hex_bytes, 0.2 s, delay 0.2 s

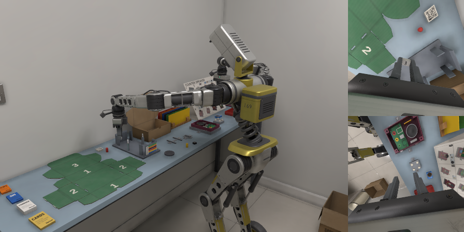R 325 475 1933, 0 100 0, -64 1 77, 39. L -299 620 1479, 0 100 -1, 0 1 100, 21. Base. Camera 727, 0 32 95, 100 0 0

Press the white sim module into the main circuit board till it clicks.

800800800800800800A5964E9B28017F3809A17FFF800800800
